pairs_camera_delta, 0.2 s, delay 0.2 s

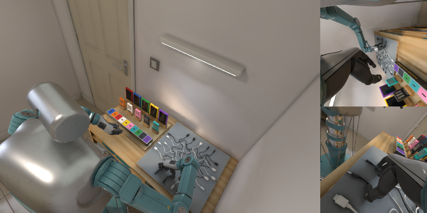R 31 418 1039, -25 80 54, -77 -50 39, 36, tips 15 11 109, 15 80 110, 7 44 74. L -242 130 992, 54 10 84, -65 -58 49, 16, tips 15 -25 124, 15 -69 125, 6 -44 74. Base. Camera 1843, 9 -70 -71

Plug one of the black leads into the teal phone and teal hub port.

R: position x=+1 y=-5 z=-5 rotation rx=+0.1 ry=-0.1 rz=+0.1 grip=-1 thumb thumb_x=+0 thumb_y=+1 thumb_z=+0 index index_x=+0 index_y=+0 index_z=+0 middle middle_x=+0 middle_y=-1 middle_z=+0 | L: position x=+0 y=+0 z=+0 grip=+1 thumb thumb_x=+0 thumb_y=+0 thumb_z=+1 index index_x=+0 index_y=+0 index_z=+0 middle middle_x=+0 middle_y=+0 middle_z=+0 | base forward=+0 left=+0 turn_left=+0.0
